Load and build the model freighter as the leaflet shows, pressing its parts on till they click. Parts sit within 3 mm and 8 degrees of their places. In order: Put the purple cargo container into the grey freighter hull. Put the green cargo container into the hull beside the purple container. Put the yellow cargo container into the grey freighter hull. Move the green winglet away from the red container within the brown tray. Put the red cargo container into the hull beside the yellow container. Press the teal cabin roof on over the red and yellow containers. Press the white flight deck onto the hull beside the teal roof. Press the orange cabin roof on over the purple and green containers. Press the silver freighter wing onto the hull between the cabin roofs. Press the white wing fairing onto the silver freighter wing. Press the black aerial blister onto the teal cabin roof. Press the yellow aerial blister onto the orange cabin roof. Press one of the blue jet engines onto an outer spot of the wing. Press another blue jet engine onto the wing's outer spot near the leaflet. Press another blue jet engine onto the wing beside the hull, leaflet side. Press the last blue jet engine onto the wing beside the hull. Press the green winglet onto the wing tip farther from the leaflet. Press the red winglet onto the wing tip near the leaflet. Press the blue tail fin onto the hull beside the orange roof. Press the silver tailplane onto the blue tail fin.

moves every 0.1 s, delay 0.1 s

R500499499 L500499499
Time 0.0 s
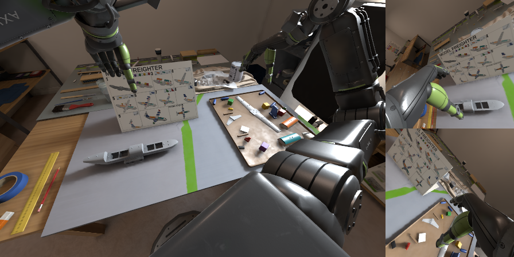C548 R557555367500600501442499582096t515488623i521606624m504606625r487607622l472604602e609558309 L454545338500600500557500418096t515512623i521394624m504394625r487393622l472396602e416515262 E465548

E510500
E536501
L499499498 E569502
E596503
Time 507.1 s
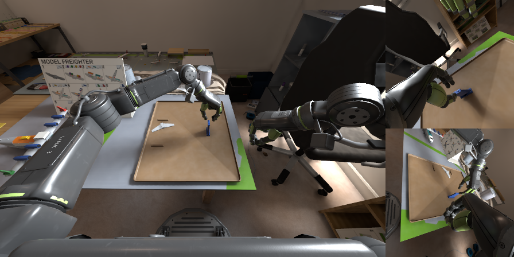C549 R554587312500600500423500564000t516545622i524554626m505549625r490541560l478540555e633544253 L520603356500600500400500500019t515470624i524436626m507436625r490460566l479461560e436559313 E500549

hold
L499507497500501500500
L499514495e498505499
L498517496500501500500
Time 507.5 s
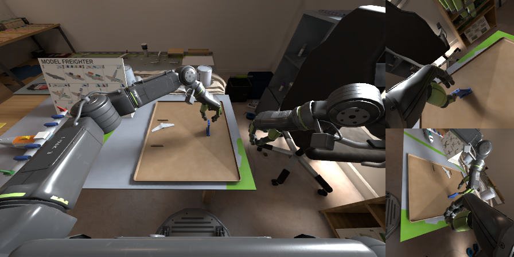C549 R554587312500600500423500564000t516544622i524554625m505549625r490541561l478540555e633544253 L520606355500600500400500501019t515470624i524436626m507436625r490460566l479461560e436560313 E500549

L498516497
L499515498
L500513499
Rm499501501 L500512499
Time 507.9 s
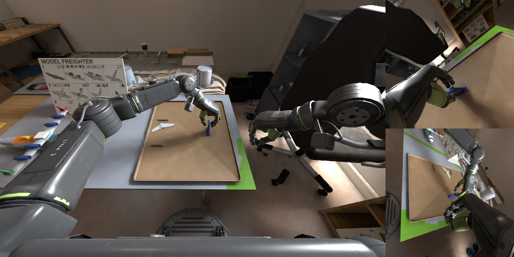C549 R554587312500600500423500564000t516544622i524554625m505549625r490541561l478540555e633544253 L519613355500600500400500502019t515470624i524436626m507436625r490460566l479461560e435563313 E500549

L499512499
L499511499
L499510499
Rm500501500 L499505499
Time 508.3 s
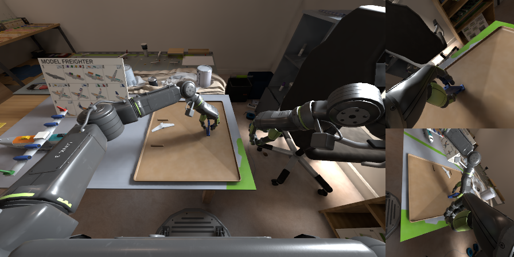C549 R554587312500600500423500564000t516544622i524554625m504549625r490541561l478540555e633544253 L520618354500600500400500502019t515470624i524436626m507436625r490460566l479461560e436566312 E500549

L499501499
hold
Lt500496500i500506500m500505500
hold
Rm501501500 Lt500496500i500507499m500506499
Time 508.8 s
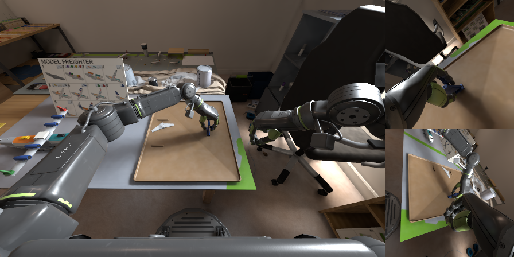C549 R554587312500600500423500564000t516544622i524554625m504549625r490541561l478540555e633544253 L520619354500600500400500502014t515468624i524439626m507439626r490460566l479461560e436567312 E500549

Rt500501500 Lt500496500
Lt500496500m500502500
Lt500499500i499501500m500501500
Lt501493497i499504498m499504498r500500498l500500499
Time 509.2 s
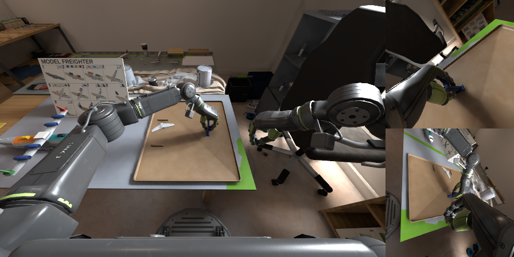C549 R554587312500600500423500564000t516545623i524554625m505549624r490541561l478540555e633544253 L520619354500600500400500502005t515464624i524444625m507443625r490460566l479461560e436567312 E500549

Lt501490496i498506498m499506497r500500497l501500497
Lt500496498i499503499m500502499r500500497
L499495499t500493498i499504499m500503499r500500497l501499497
L500491499t501490496i499506498m500504498r500500497
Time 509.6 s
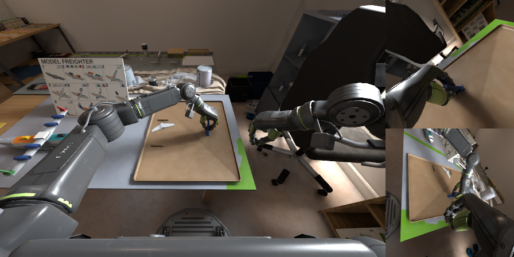C549 R554587312500600500423500564000t516545623i524554625m505549624r490541561l478540555e633544253 L519619354500600500400500502003t515463623i523445625m506445624r490460563l479461557e436567312 E500549

L500486500t501488496m500505498r500500497l500500498
L499482500t501488496i499506498m499506498r500500497l500500498
L499474499t501488496i499507498l500500498e498484502
L499466499m499506497r500499497l500499498e498480502
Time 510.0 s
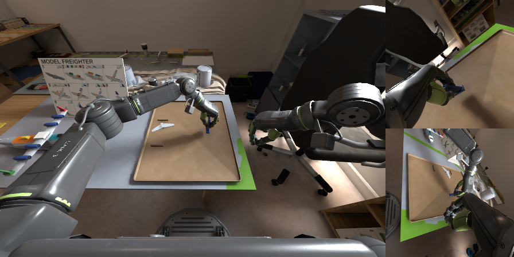C549 R554587312500600500423500564000t516545623i524554625m505549624r490541561l478540555e633544253 L519613355500600500400500502001t515462623i523445625m506445625r490460559l479460554e435565313 E500549

L499463499m500506497l500499498e500482502
L500464499e500481501
L500472499t501489497i499506498m500505498r499499499l500499499
L499481499t501490497i499505498m500504498
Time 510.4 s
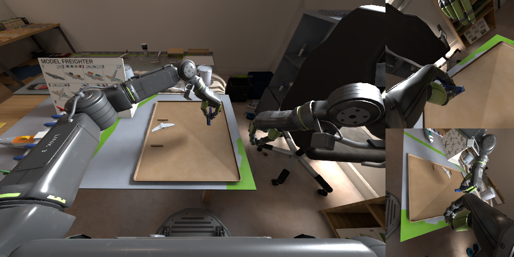C549 R554587312500600500423500564000t516545623i524554625m505549624r490541561l478540555e633544253 L520598355500600500400500502001t515462623i523446625m506446624r490459557l479459552e435556313 E500549

L499489499t501491497r500499499l500499499
Lt500492497i499504498m500504498r500499499
Lt500494498m500503499
Li499503499r500499500
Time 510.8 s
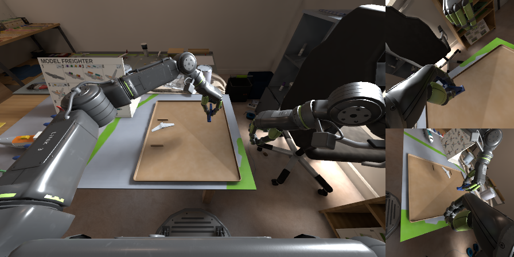C549 R554587312500600500423500564000t516545623i524554625m505549624r490541561l478540555e633544253 L519594354500600500400500502002t515462623i523446625m506445625r490458556l478458551e435553314 E500549

hold
Lt501493498i499504499
hold
hold
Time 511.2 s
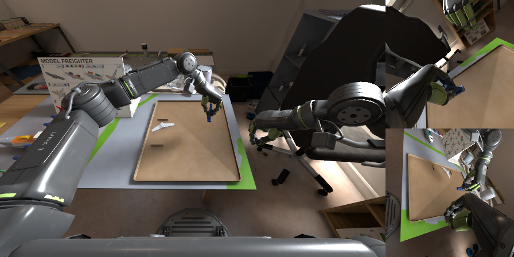C549 R554587312500600500423500564000t516545623i524554625m505549624r490541561l478540555e633544253 L519594354500600500400500502002t515463624i523446625m507445625r490457556l478458551e435553314 E500549

Rt500500499 L489499497500496499500
L478499495501491499500t500494499
L463499493501485499500t500495499
L453498491501480500500i500503499l500500501
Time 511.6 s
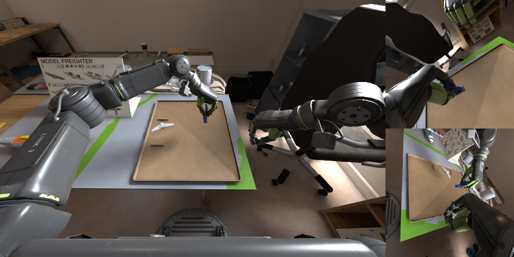C549 R553587312500600500423500564000t516544622i524554625m505549624r490541561l478540555e632544253 L513594353500600501400500493002t515463624i523446625m507445625r490457556l478458551e428553312 E500549

Rt500501500 L445499490501477500500t500496499i500502499m500502499r500500501e441490477
L440499488500475499500t500498499r500501502l501501502
L438499488500474499500t500499500i500501500m500501500r500501503l501501503
L439500488501474499500r500501503l501501503
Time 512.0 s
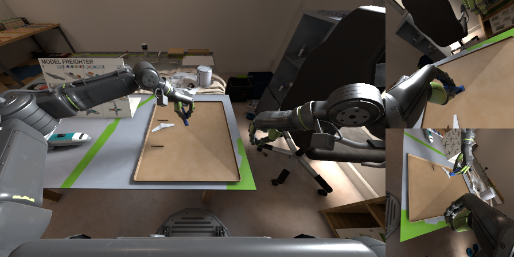C549 R554587312500600500423500564000t516544622i524554625m505549624r490541561l478540555e633545253 L489595349501600503410502457003t515464624i524446625m507445625r490458558l478459552e404551302 E500549

L439500488501474499500t500498499r500501503
L439499488500473499500l500501502
L439499488500473499500r500501502e465497455
L439499489500474499500t500498500l500501502
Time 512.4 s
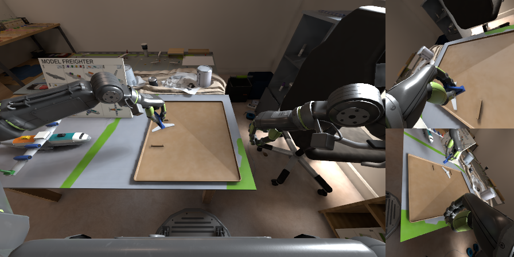C549 R554587313500600500423500564000t516544622i524554625m505549624r490541561l478540555e633545253 L462595344501600505434504425004t515464624i524446625m507445625r490459561l479460555e383551284 E500549

L439500489500474499500t500497500m499502499
Rt499501500 L439500488500474499500t501496499i500502499
L439499489501474499500t501497499
L440499489501474499500t500498500i500501500
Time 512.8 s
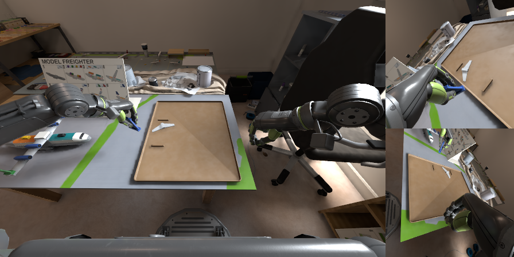C549 R554587313500600500423500564000t516544622i524554625m505549624r490541561l478540555e633545253 L435595339501600506469506405003t515464624i524446625m506445625r490460562l478461557e372551263 E500549

L445500490500476498500r500500501
L452500491500479499500t500498500
L464500494500484500500
L476499496500489500500t500499499m500501500
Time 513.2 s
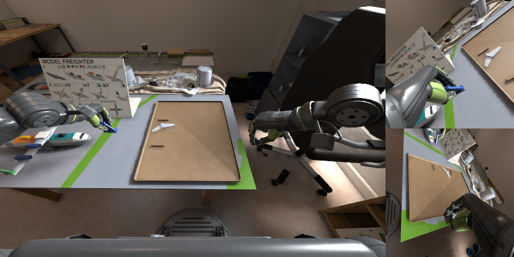C549 R554587313500600500423500564000t516544622i524554625m505549624r490541561l478540555e633545253 L412595335502600508503508400004t515464625i524446626m506445625r490460563l478461557e368551246 E500549

L488499498500495500500r500500501l501500501
hold
hold
hold
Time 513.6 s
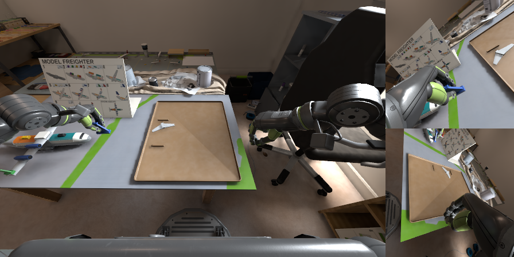C549 R554587313500600500423500564000t516544622i524554625m505549624r490541561l478540555e633545253 L407595335501600508510508401004t515465624i524446626m506445626r490460564l479461558e367551242 E500549

hold
L501499501
L502500501r500500501
hold
hold
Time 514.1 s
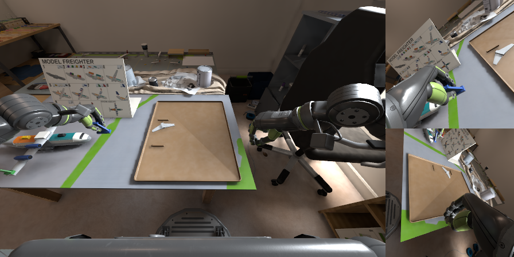C549 R554587313500600500423500564000t516544622i524554625m505549624r490541561l478540555e633545253 L408595335501600508510508401004t515465624i524446626m506445626r490460564l479461558e367551242 E500549

hold
B500502500
B500508500
B500516500
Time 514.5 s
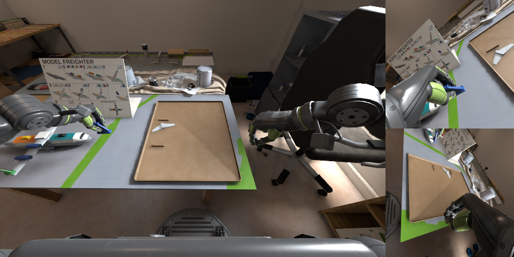C549 R554587313500600500423500564000t516544622i524554625m505549624r490541561l478540555e633545253 L408595335501600508510508401004t515465624i524446626m506445626r490460565l479461558e367551242 E500549

B500524500
B500532500
B500540501
B500547501
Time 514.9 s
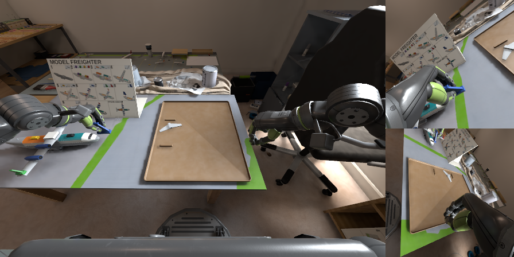C549 R553587313500600500423500564000t516544622i524554625m505549624r490541561l478540555e635544253 L407595335501600508510508401004t515465624i524446626m506445626r490460565l479461558e369551242 E500549

B500552501
B500557500
B500561500
B499564501
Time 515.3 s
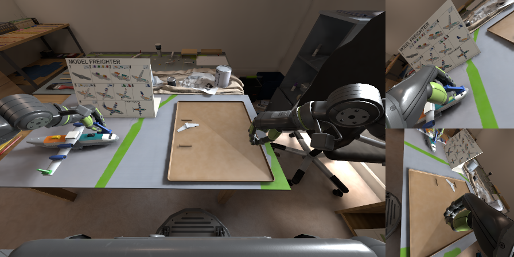C549 R554587313500600500423500564000t516544622i524554625m505549624r490541561l478540555e636545253 L408595335501600508510508401004t515465624i524446626m506445626r490460565l479461558e370551242 E500549

B499566501
L499499500 B500567501
B500566501
B500564501
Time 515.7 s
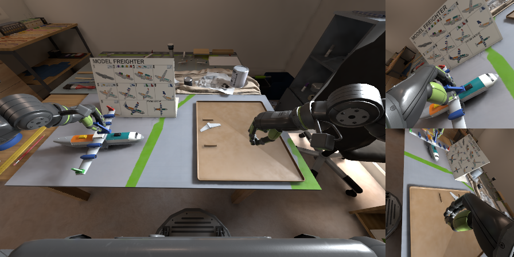C549 R554587313500600500423500564000t516544622i524554625m505549624r490541561l478540555e637545253 L408595335501600508510508401004t515465624i524446626m506445626r490460565l479461558e371551242 E500549

B500562500
B500559500
B500555501
B500549501
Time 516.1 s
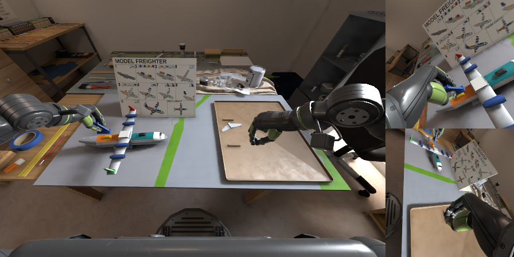C549 R554587313500600500423500564000t516544622i524554625m505549624r490541561l478540555e637545253 L408595335501600508510508401004t515465624i524446626m506445626r490460565l479461558e371551242 E500549

B500542500
B500536500
B500528500
B500520500
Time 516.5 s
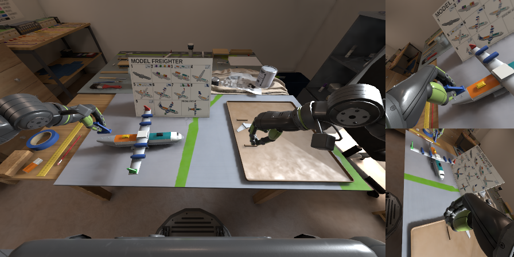C549 R554587313500600500423500564000t516544622i524554625m505549624r490541561l478540555e636545253 L408595335501600508510508401004t515465624i524446626m506445626r490460565l479461558e369551242 E500549

B500512500
hold
hold
R493501503500501500500 L503505500 B500500500
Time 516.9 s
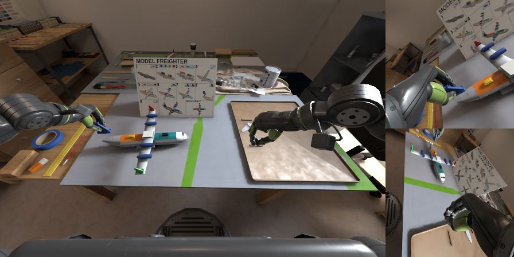C549 R554587313500600500423500564000t516544622i524554625m505549624r490541561l478540555e634545253 L408595335501600508510508401004t515465624i524446626m506445626r490460565l479461558e368551242 E500549

R482501507500503500500t500499500m500501500l501500501 L502512501
R469502511500504500500t499496501i500501500m500505501r500500502l500500502 L500515501
R460503515500506500500t499492501i500502500m500508501r500501503 L499514500
R454504518500507500500t499492501i500503500r500501503l500500502 L500508500
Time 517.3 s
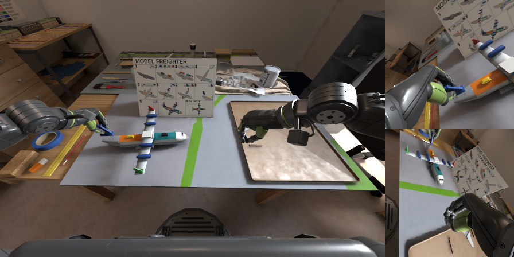C549 R544588316500600499426500567000t516542623i524554625m505552625r490541562l478540556e630541262 L408600335501600508510508401004t515465624i524446626m506445626r490460565l479461558e367552243 E500549

R449504519501508500500t500495501r500500502e464478557 L501502500
R447505520501508500500l500500502e456480556
R446505520501508500500r500499501e450485552
R446504520501508501500t500501500m501500500r500499501l500499501e447491546
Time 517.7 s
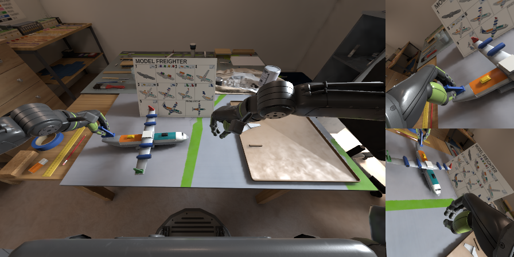C549 R521591324501600499434501575006t515536624i524557625m505557625r490541565l478540558e614532286 L409602335501600508510508401004t515465624i524446626m506445626r490460565l479461558e367552243 E500549

R446504519501508501500r500499501e444493540
R447504520501509500500l501499501
R447504520501509500500
R448504519501508501500
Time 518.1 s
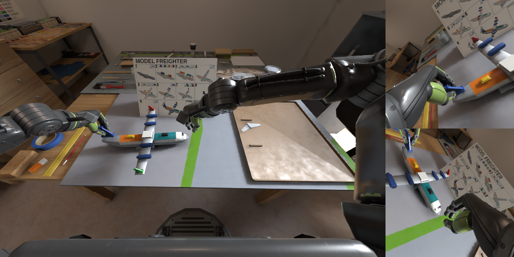C549 R497593333500600500444501583006t516536624i524557625m506557625r490540566l479539559e590528304 L409602335501600508510508401004t515465624i524446626m506445626r490460565l479461558e368552243 E500549

R452506518501507501500e445506517
R465514514501506500500e459507511
R480522508
R493522504
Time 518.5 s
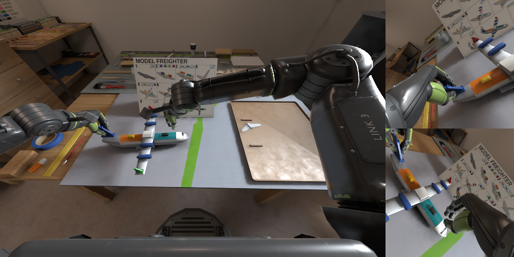C549 R479598340500600500452500588005t516537624i524557625m506557625r490540566l479539560e567531312 L409602335501600508510508401004t515465624i524446626m506445626r490460565l479461558e368552243 E500549

R500517501500501501500
R502509500
hold
L500499499
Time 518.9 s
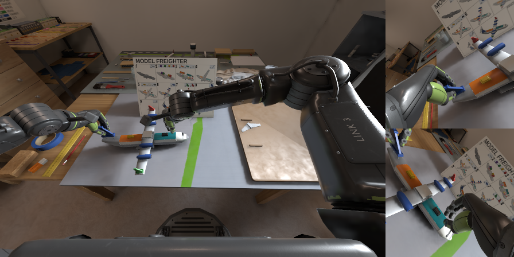C549 R477605340499600500453500588005t516537624i524557625m506557625r490540566l479539560e564536314 L409602335501600508510508401004t515465624i524446626m506445626r490460565l479461558e368552243 E500549

hold
hold
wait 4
L501498498
hold
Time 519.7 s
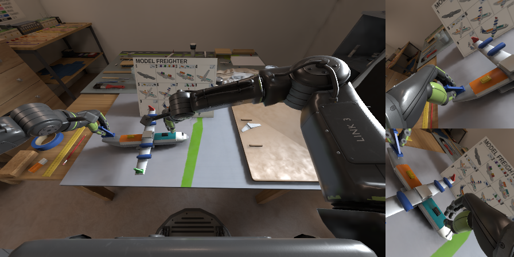C549 R477605340500600500453500588005t516537624i524557625m506557625r490540566l479539560e564536314 L409602335501600508510508401004t515465624i524446626m506445626r490460565l479461558e368552243 E500549

hold
hold
L502499498500499502500
L503500497500498503500
L504501496500498504500
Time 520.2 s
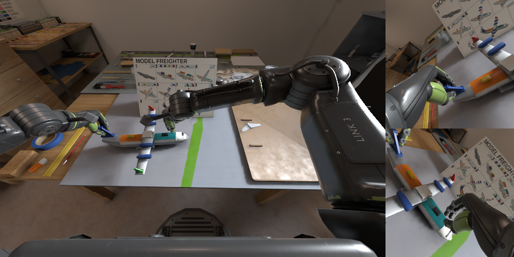C549 R477605340500600500453500588005t516537624i524557625m506557625r490540566l479539560e564536314 L409602335500600508510508401004t515465624i524446626m506445626r490460565l479461558e368552243 E500549

L504501497500499504500
L503500498
hold
hold
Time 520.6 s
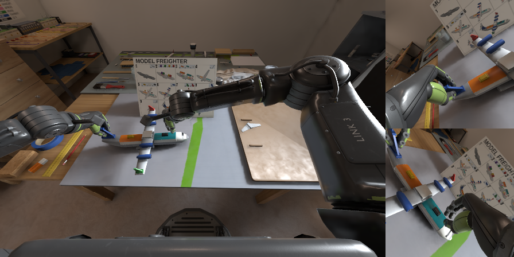C549 R477605340500600500453500588005t516537624i524557625m506557625r490540566l479539560e564536314 L410603334495600508512508401004t515465624i524446626m506445626r490460565l479461558e368552244 E500549

L501499499
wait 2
R500503498 L501500499
R500508497 L501502500
R501510498 L501502500
R501510499 L500502501
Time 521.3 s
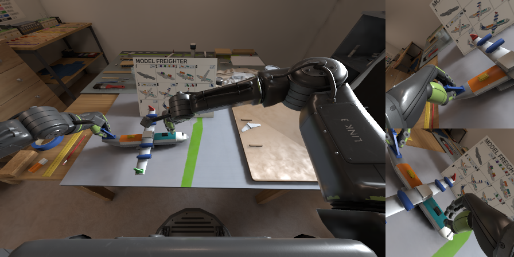C549 R477606340500600500453500588005t516537624i524557625m506557625r490540566l479539560e564537314 L410603334496600508512508401004t515465624i524446626m506445626r490460565l479461558e368552244 E500549

R500509499 L499501501
R500508499 L499501500
R501505499 L500501500
L500501500
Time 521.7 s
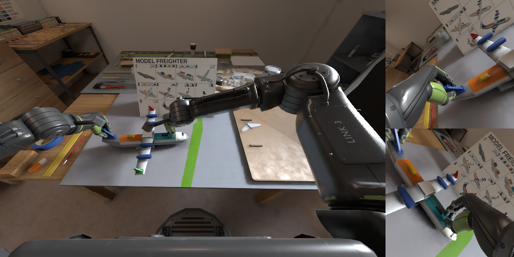C549 R477611340499600500453500588005t516537624i523556625m506557625r490540566l479539560e563540314 L409605334496600508512508401004t515465624i524446626m506445626r490460565l479461558e368552245 E500549

Rt500502500i501500500m500499500 L500501500
Rt500507498i500498499m500497499r500500498l500500498
Rt501511497i499496499m500495498r500500497 L501500499
Rt500509497l501500497 L502500498
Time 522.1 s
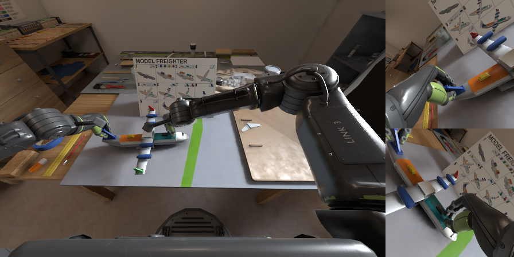C549 R477611340499600500453500588003t516537624i524555625m506556625r490540565l479539559e563541315 L409606335496600508512508401004t515465624i524446626m506445626r490460565l479461558e368553245 E500549

Rt501505499i500499500m500499500r500500497
Rt500501500m500501500r500500497l501501497 L501500499
Rt500499501i501502501m500501501r500500497 L501500500500500501500
Rm500502501r499501498l500501498
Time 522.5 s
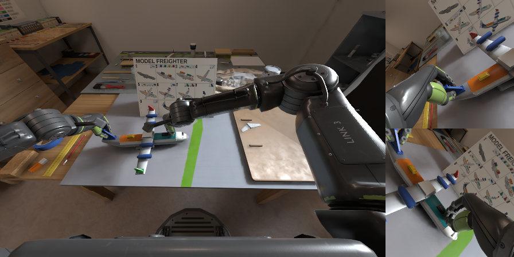C549 R477611340499600500453500588000t515543623i523552624m506553624r491540561l479539556e563541315 L409606334496600508512508401004t515465624i524446626m506445626r490460565l479461558e368553245 E500549

Rt500497501i500502501
Ri500503501r500501501l500500501
Rt500496501r500500502l500499502
Rr500500503l500499502
Rm500502501l500500502 Lt501495499i499502499m500502499
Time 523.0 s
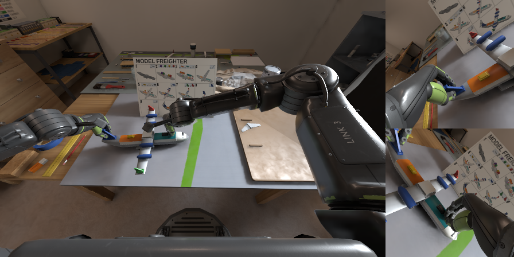C549 R477611340499600500453500588000t515542623i523553624m506554624r490541561l479540555e563541315 L409606335495600508512509401004t515465624i524446626m506445626r490460565l479461558e368553245 E500549

R501502500t500496501r500500502 Lt503482494i498507497m500507496r500500499l500500499
Rl500500501 L501500499t504469486i497514494m499514492r500500497l500500498
R502503500r500500501 L501501499t506461478i495519491m499518489l500500497
R502504500r500500501l501500501 L501503500i495519490m499518489r500500497
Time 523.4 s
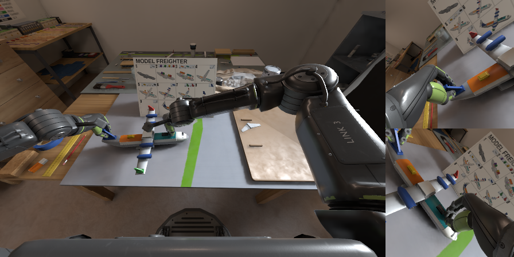C549 R477611340499600500453500588000t515541623i523554625m506555625r490540563l478540557e563541315 L409606334495600508512508401001t515462624i524447625m505446625r490460564l479461557e368553245 E500549

R502506500 L501505500m501518489r500500497l501499498
R502507499500500499500e498499500 L501507500t506463479i494519490l501499498
R502509500 L501509500r499500497l500499498
R502510500 L500511500
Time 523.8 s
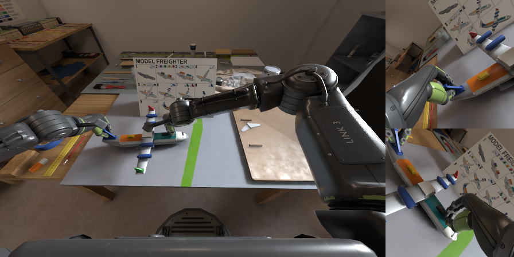C549 R477611341499600501453499588000t515541623i523554625m506555625r490540564l479540558e562540315 L409606335495599509512510401000t514461623i523447625m505446625r491460560l479460554e368553246 E500549

R502512500 L500513500r500499498l500499498
R502513500 L500515500
hold
Lr499499499l500499499
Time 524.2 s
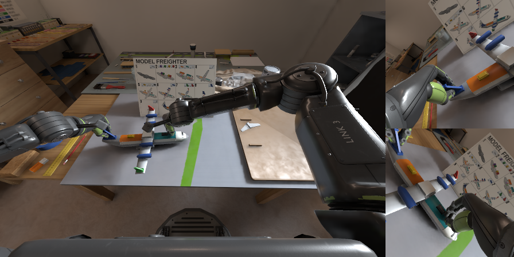C549 R476611342499600501453498588000t515541623i523554625m506555625r490540564l479540558e562540316 L409607336494599510512511401000t514461623i522447625m505446624r490459557l479459552e367553246 E500549

R502509500 L500509500
R502505500 L500505500
R502502500 L500500500r500499499
R502499500 L500497500
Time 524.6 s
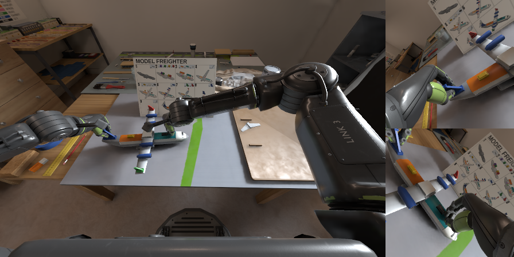C549 R476610341499600501453499588000t515541623i523554625m506555625r490540564l479540558e562540315 L409606335495599509512509401000t514461623i522447625m505446624r490458557l478458551e368553246 E500549

R502496500 L500495500
R502494499 L501494500
R501493499t500498500i501501500r500500502l500499501 L501494500
R501495499 L501494499
